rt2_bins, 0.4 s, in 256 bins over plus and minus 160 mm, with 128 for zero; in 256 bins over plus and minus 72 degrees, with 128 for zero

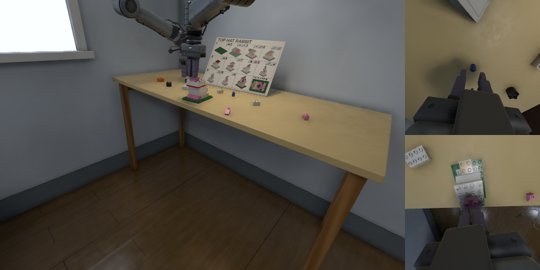R 154 -40 861, 0 0 -100, 16 -99 0, 12. L 387 257 788, 0 0 -100, -86 -50 0, 30. Base. Camera -490 -669 1026, 67 58 -46, 67 -74 5

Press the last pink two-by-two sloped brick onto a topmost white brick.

0 129 128 124 128 128 128 221 128 128 128 128 128 128 173 128 128 128
